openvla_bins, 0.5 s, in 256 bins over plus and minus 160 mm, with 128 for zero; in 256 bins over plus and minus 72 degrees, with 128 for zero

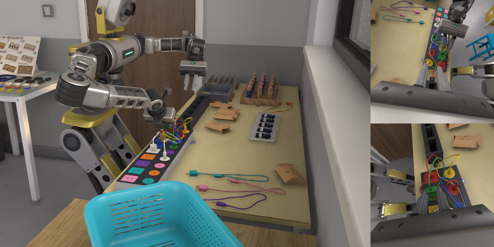R -76 10 1414, 18 44 88, 97 9 -24, 22. L 17 -142 1480, -18 92 -35, -96 -9 25, 22. Base. Camera 1320, 0 -94 -34

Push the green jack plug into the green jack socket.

129 137 134 128 128 128 0 128 128 128 128 128 128 50 128 128 128
